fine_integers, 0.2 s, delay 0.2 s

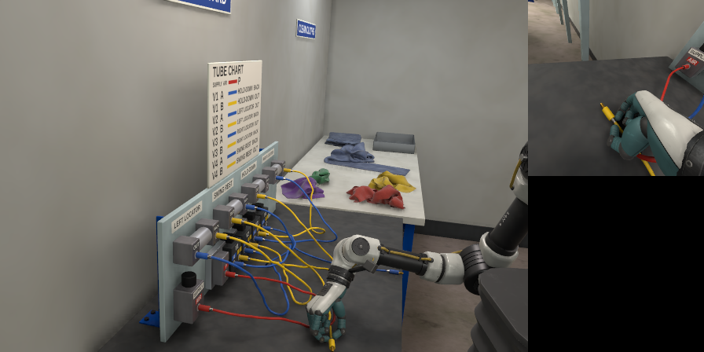R 411 -227 838, -20 32 -93, 84 55 0, 2, tips 18 34 107, 18 59 108, 7 44 74, -10 40 66, -21 39 60. Base. Camera 501 759 1510, 8 -96 -26, -99 -10 3
41141,-22696,83789,-13264,-24581,-2625,193,1780,3442,10682,1833,5902,10786,663,4367,7433,-991,4029,6591,-2108,3918,5958,0,0,0

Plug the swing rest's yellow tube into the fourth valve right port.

41159,-22709,83786,-13263,-24582,-2625,0,2071,5646,9213,2330,3592,9319,663,4369,7135,-991,4029,6291,-2108,3918,5658,-15,5,-2
